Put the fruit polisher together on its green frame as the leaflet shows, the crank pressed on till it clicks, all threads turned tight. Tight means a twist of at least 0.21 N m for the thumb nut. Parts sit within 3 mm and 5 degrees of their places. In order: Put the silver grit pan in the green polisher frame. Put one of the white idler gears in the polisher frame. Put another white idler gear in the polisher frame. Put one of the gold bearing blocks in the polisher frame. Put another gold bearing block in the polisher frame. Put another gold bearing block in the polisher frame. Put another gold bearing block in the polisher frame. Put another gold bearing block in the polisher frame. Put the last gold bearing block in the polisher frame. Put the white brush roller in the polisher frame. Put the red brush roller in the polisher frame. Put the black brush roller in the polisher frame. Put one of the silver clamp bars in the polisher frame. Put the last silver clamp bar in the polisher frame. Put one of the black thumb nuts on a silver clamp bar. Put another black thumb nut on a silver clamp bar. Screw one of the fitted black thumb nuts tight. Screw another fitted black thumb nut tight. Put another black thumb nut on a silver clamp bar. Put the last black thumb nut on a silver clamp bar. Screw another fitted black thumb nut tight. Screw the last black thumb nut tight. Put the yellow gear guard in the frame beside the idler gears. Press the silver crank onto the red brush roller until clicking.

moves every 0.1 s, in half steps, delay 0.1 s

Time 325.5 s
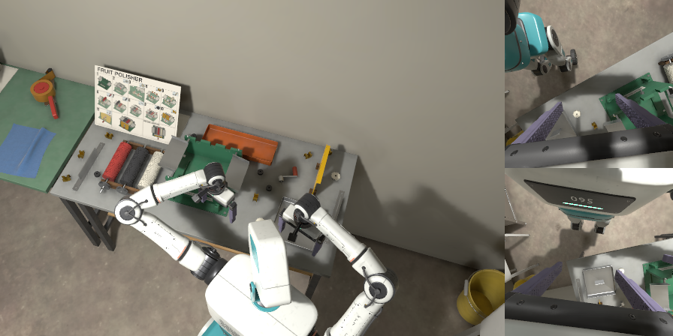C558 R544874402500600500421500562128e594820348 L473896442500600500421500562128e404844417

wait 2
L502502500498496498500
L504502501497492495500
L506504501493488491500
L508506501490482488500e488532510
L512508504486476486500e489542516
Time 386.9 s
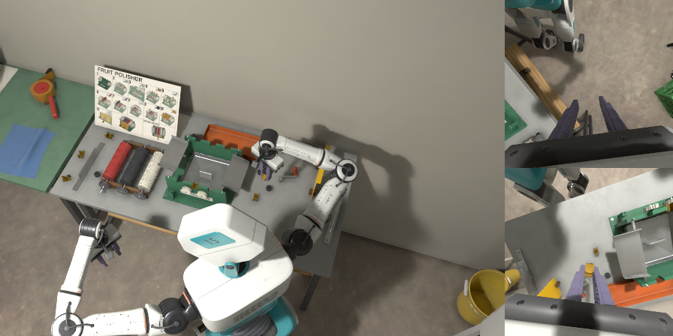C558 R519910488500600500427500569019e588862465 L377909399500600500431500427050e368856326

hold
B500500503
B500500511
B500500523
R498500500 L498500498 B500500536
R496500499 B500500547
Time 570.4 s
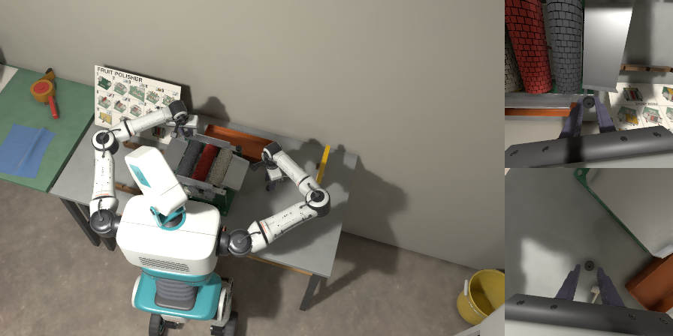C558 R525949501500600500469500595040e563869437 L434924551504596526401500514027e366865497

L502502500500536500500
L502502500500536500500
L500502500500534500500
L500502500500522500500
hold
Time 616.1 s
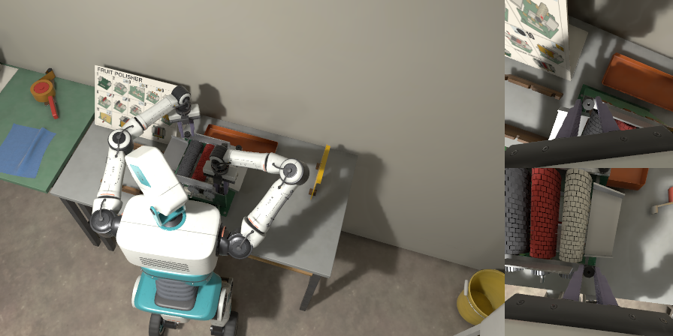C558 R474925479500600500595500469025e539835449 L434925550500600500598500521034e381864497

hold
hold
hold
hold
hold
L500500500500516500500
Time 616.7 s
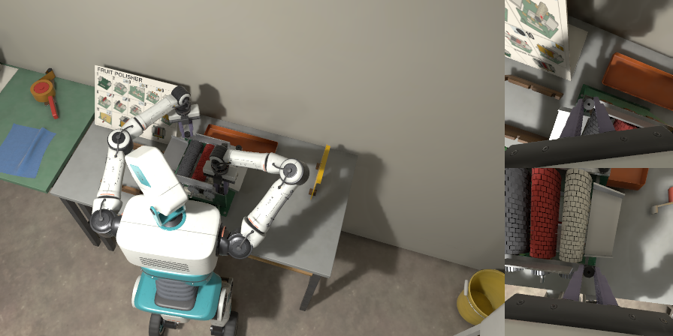C558 R474925479500600500595500469025e539835449 L434925550500600500598500520025e380864497

L500500500500558500500
L500500500500594500500
L500500500500608500500
L500500500500610500500
L500498500500608500500
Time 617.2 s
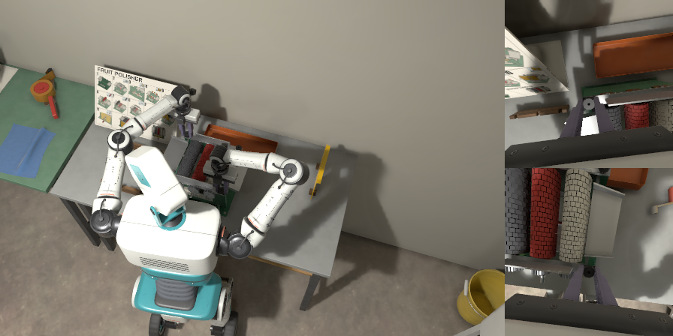C558 R474925479500600500595500469025e539835449 L434925550500600500588500452025e380865498

L500498500500608500500
L500498500500610500500
L500498500500610500500
L500498500500610500500
L500498500500608500500
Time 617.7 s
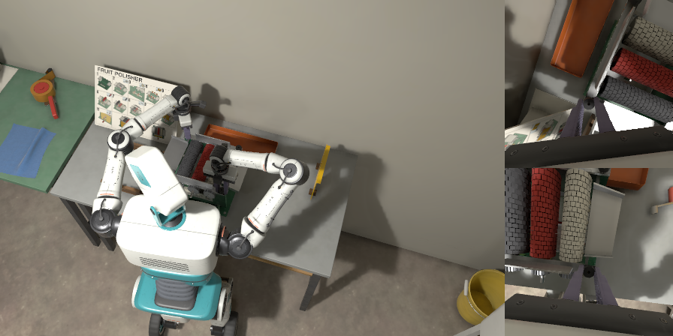C558 R474925479500600500595500469025e539835449 L434925550500600500514500401025e380866498

L500498502500608500500
L500498502500592500500
L500498502500550500500
hold
hold
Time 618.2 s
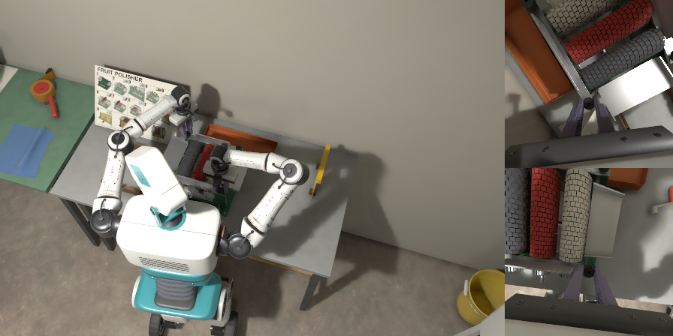C558 R474925479500600500595500469025e539835449 L434925550500600500436500423025e380867498

R500496500500526498500 L500498502500526500500
R500496500500552498500 L500498502500552500500
R500496500500562498500 L500498502500562500500
R500496500500564498500 L500498502500564500500
R500496500500564498500 L500498502500564500500
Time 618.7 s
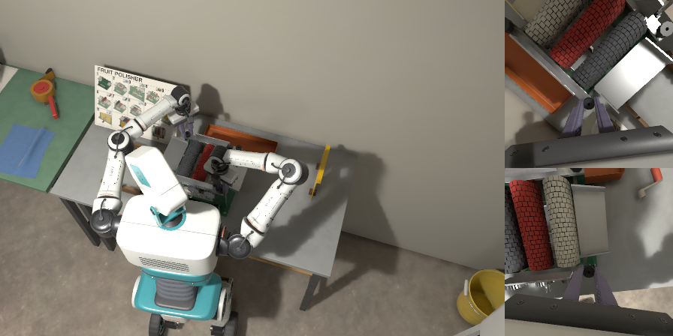C558 R474925479500600500581500442025e538833448 L434925550500600500415500447025e380867498

R500496500500564498500e480472489 L500498502502564502500
R500496500500564498500 L500498502502564502500
R500496500500560498500 L500498502500560500500
R500496500500538498500 L500498502500538500500
R500496500500516498500 L500498502500516500500
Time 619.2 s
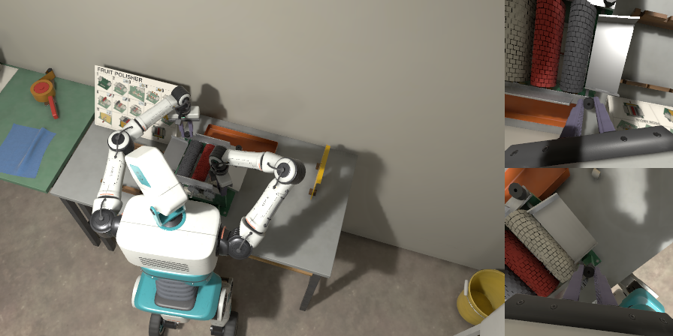C558 R474925479500600500536500407025e534828445 L434925550500600500400500502025e380867498

hold
hold
L500500500500500500500
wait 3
R500496500500502500511 L500500500500500500511
hold
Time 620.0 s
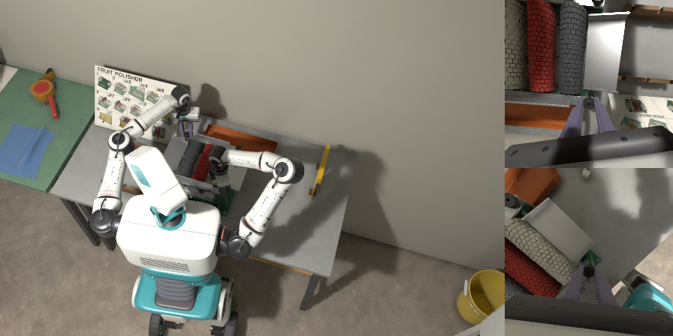C558 R474925479501600500530500405025e533827445 L434925550500600500400500507025e381867498

hold
hold
hold
hold
R500502500500498500500
R500500500500468500500
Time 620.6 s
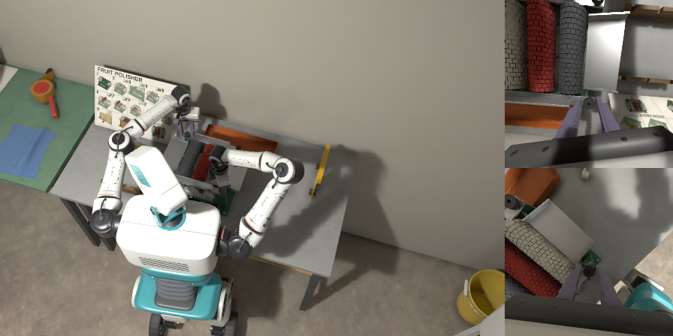C558 R474925479501600500529500404036e533827445 L434925550500600500400500508036e381867498

R500500498498430500500
R500500500498412500500
R500500500500408500500
R500500500500406500500
R500500500500408500500e513522510
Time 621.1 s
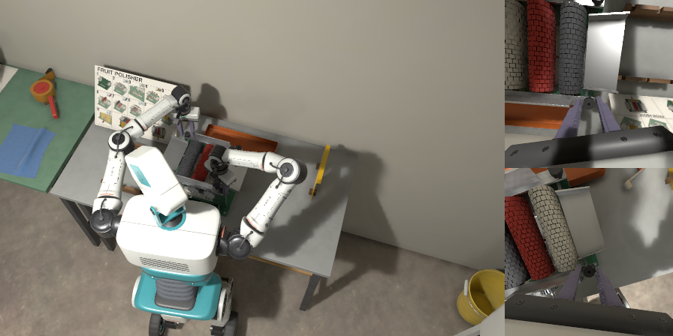C558 R474925479501600500584500445036e538834448 L434925550500600500400500508036e381867498

R500500500500438500500
hold
hold
hold
hold
hold
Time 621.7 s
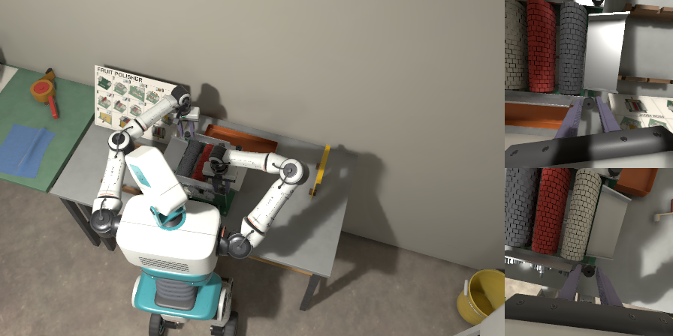C558 R474925479501600500598499479036e539836449 L434925550500600500400500508036e381867498

R500502500 L500500500502502500500
L500502500
hold
hold
hold
R500472500 L500470500
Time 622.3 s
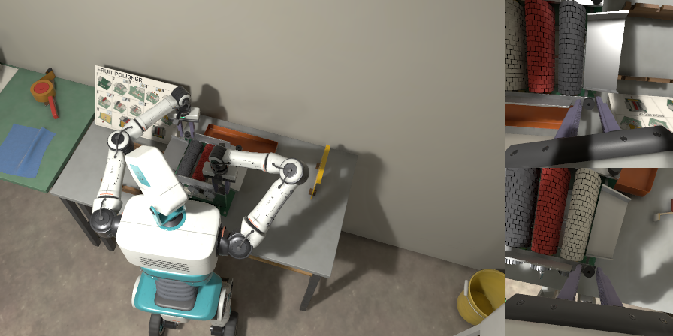C558 R474925479501600500598499479036e539836449 L434925550500600500400500508036e380867498

R504446503 L496442497500500500509
R524450516 L476444484
R547470532 L450466470500500500517
R567484546 L426482457
R582488554500502500500 L413486447498500500508
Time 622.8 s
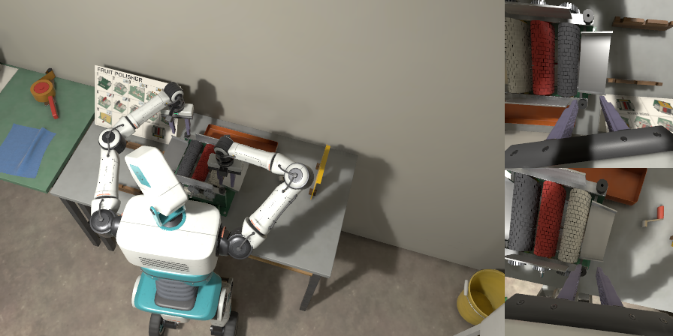C558 R481915484500600500598500479036e543835445 L426914545500600501400500509053e373862497

R592490556500502500500e534522477 L408488442
R596492554500502500497 L406492442498498502509
R597492552 L404494442
R599494549500502498500 L404494442
R600496547 L404494442
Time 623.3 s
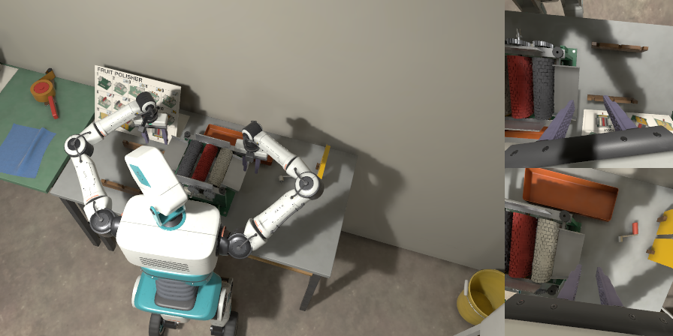C558 R507913498499600500597501477036e552842439 L401912530500600501400500508070e343863490

R600496543502502498500 L406496442
R603496539502504498500e511512492 L406496442
R606496536e507510495 L410496443498498500500
R605496529500502498500e507512497 L417496450
R605496525500502500500e506514501 L430496456
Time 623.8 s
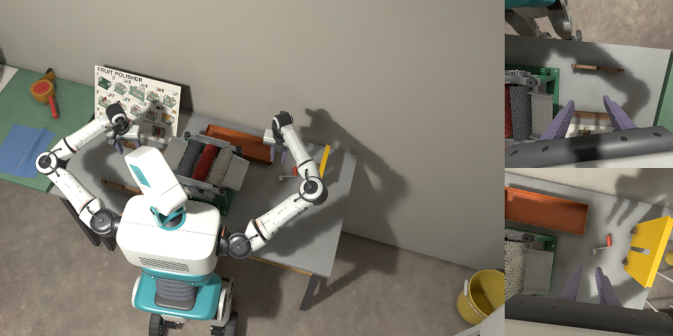C558 R535912509499600500597501475033e556847437 L376911515500600502400500507070e320867474

R608496520502504500500e506512501 L445496465
R609498514 L460498475
R608500508500502498500 L478500486
R605502503500502498500
R594502497 L498500500
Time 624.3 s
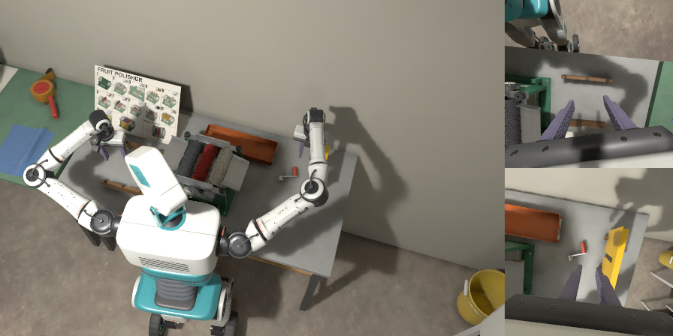C558 R564911513498600500596502472033e558851438 L365910508500600501400500507070e310869463

R580504493500502498500 L500500500
R560510492
R542514493500502498500
R523510496
hold
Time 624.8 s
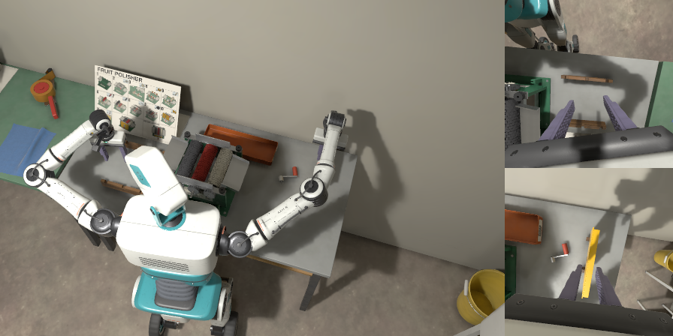C558 R582913511498600500596502471033e558855440 L365910508500600501400500507070e311869463

hold
hold
R500524502502502500500
R500546502
R500550500
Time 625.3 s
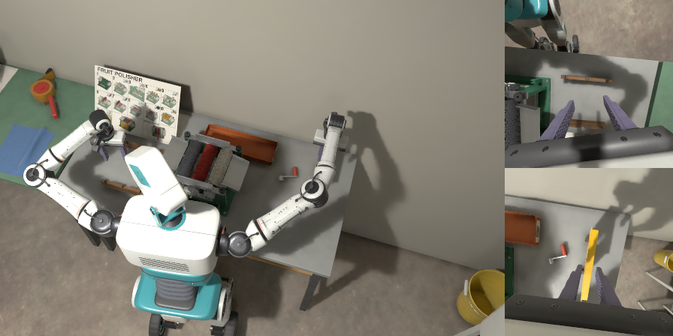C558 R582917511499600501595502470033e559856440 L365910508500600501400500507070e311869463

R500538500500500500467
R498520502
R500508500
R500502500
hold
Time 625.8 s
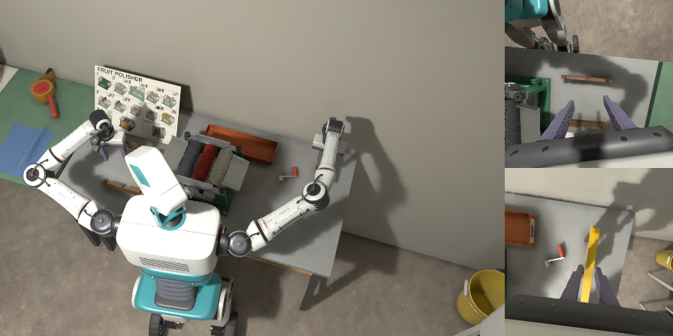C558 R582924511499600501595502470020e560859439 L365910508500600501400500507070e311869463

hold
hold
hold
R500466500
R494432499
R472414495500492500500e487460492
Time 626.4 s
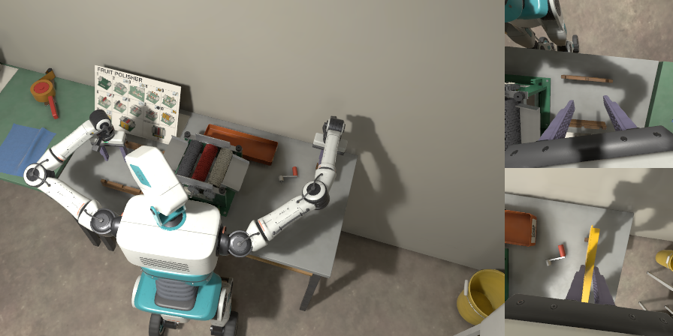C558 R582919511498600501595502470019e560859439 L365910508500600501400500507070e311869463

R449416490500484500500
R428428484500476500500
R412442481500472500500
R404454480500468500500
R400460479500468500500
